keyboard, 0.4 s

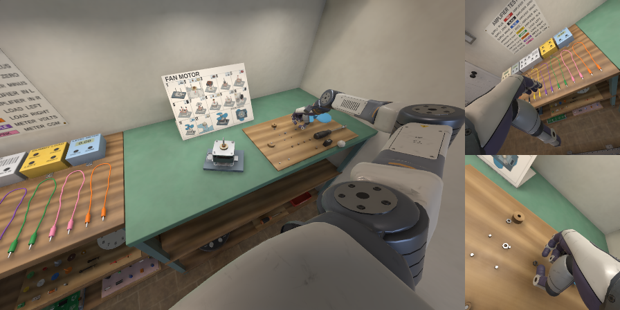R 346 500 681, 0 100 0, -43 0 90, 8, tips 17 30 107, 18 63 108, 7 44 74, -10 40 66, -21 39 59. L -518 225 -49, 0 100 0, 59 0 -81, 96, tips 15 12 123, 21 -106 124, 4 -106 125, -13 -107 122, -28 -104 102. Base. Camera 529, 0 73 69, 100 0 0

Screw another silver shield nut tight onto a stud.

R> a2 f17 w1 e1
